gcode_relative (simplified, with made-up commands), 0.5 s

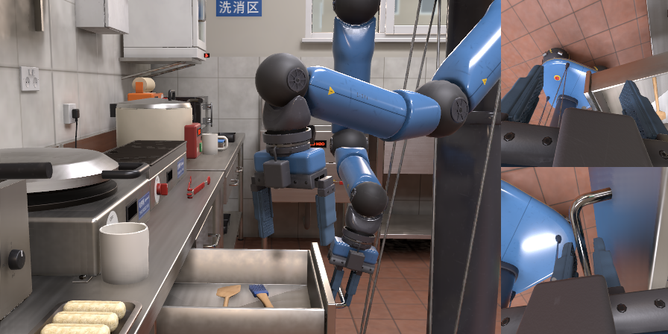R 296 -74 41, 17 -17 -97, 69 -68 24, 23. L 627 93 279, -12 3 -99, 20 -98 -5, 94. Camera 1223 635 493, -67 -72 -14, -73 68 0

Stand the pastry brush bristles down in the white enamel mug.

T1 G91 G1 X-8.5 Y4.3 Z64.7 A-0.8 B2.7 C0.8 S40.8
T2 G91 G1 X-0.1 Y0.2 Z0.0
